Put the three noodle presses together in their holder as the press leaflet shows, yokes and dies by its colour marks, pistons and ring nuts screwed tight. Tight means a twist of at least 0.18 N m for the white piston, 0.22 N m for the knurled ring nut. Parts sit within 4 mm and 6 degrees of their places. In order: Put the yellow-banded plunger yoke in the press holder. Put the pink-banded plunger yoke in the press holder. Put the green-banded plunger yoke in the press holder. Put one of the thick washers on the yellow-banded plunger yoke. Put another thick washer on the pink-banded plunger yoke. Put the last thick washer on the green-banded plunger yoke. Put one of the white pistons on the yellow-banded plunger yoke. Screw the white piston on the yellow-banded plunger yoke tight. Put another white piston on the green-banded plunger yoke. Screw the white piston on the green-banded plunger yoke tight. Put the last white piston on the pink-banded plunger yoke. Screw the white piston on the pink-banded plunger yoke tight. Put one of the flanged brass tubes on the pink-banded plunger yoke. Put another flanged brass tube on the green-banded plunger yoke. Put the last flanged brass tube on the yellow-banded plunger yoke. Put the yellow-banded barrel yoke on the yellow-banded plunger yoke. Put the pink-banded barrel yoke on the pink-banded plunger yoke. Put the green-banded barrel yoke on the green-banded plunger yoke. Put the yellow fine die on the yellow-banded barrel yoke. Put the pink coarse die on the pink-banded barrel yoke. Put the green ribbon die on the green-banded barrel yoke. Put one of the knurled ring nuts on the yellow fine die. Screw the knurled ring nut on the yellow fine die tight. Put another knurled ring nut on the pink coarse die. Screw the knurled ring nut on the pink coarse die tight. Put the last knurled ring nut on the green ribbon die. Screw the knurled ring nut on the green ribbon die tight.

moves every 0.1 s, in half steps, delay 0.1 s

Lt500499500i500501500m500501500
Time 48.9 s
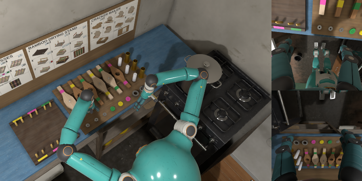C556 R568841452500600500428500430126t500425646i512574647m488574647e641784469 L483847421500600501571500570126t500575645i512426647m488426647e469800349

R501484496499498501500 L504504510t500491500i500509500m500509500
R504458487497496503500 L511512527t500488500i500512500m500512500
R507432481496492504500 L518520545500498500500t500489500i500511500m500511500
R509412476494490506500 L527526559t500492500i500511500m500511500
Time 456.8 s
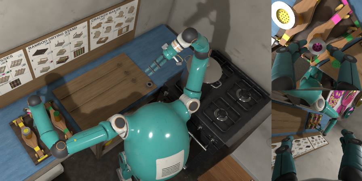C556 R561741441439574473473448419126t500425646i512574647m488574647e636753489 L414863415498600498501502600051t500535645i512466646m488467646e459810356

L500500500500384500500
L500500500500382500500e499498502
L498502499500382500500
L499500502500384500500e499498502
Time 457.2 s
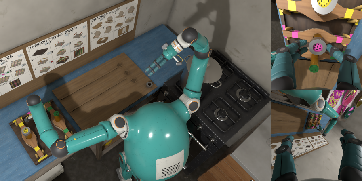C556 R561741441439575473473448419126t500425646i512574647m488574647e636753489 L414863415500600498422502562052t500535645i512466646m488467646e458809357

L500500500498382499500
L500500500497382501500e499500502
L500500500499382502500
L500500500500382500500
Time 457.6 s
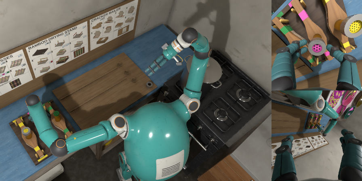C556 R561741441439574473473448419126t500425646i512574647m488574647e636753489 L414863415502600498402502478052t500535645i512466646m488467646e458809357

L498500499500384500500e502500496
L498500499500384500500
L500502500500394500500
L500502500500410500500e504500495
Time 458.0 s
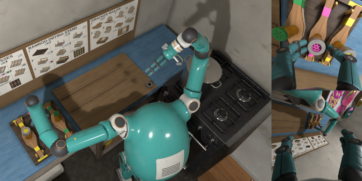C556 R561741441439575473473449419126t500425646i512574647m488574647e636753489 L414863415502600501455502411052t500535645i512466646m488467646e459808356

L500498500500448500500
L500500500500482500500
L500500500
hold
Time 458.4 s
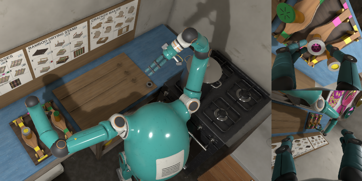C556 R561741441439574473473448419126t500425646i512574647m488574647e636753489 L414863415502600502497502400052t500535645i512466646m488467646e459808356

Lt500496500i500504500m500504500
Lt500495500i500505500m500505500
hold
Lt500496500i500505500m500505500
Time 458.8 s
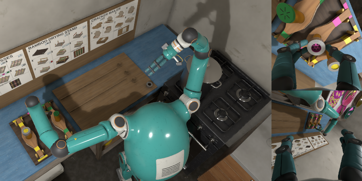C556 R561741441439575473473448419126t500425646i512574647m488574647e636753489 L414863415502600502497502400044t500531645i512470646m488470646e459808356

Lt500501500i500505500m500499500
Lt500496499i500503499m500503499
Lt500486497i500509498m500510498
Lt500477493i500515496m500517496
L500500500500502500500t500475492i500518495m500519495
L500504500500518500500t500475491i500519494m500520494
L500506500500538500500
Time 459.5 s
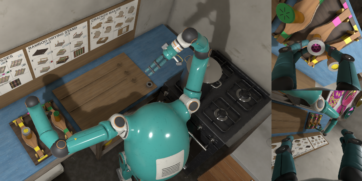C556 R561741441439575473473448419126t500425646i512574647m488574647e636753489 L414864415502600502494502400040t500528645i512472646m488471646e459808356

L499510502500572500500e497504503
L499512502500604500500e496506505
L502512501500618500500e496504505
L502512501498618499500e497506503
